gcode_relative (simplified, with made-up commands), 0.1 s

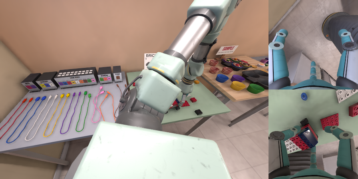R -202 -523 69, -1 2 -100, -85 52 2, 77, tips 0 -47 146, 38 22 146, -42 25 146. L 269 408 260, 0 0 -100, 25 -97 0, 142, tips 0 82 147, 71 -41 147, -71 -41 147. Base. Head -80 45. Camera 35 -80 556, 12 -70 -71, -98 -17 0

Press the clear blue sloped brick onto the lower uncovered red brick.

T1 G91 G1 X0.0 Y0.0 Z6.0 A0.0 B0.0 C0.0 S78.7
T1 M100 (index) 1.3 0.8 0.0
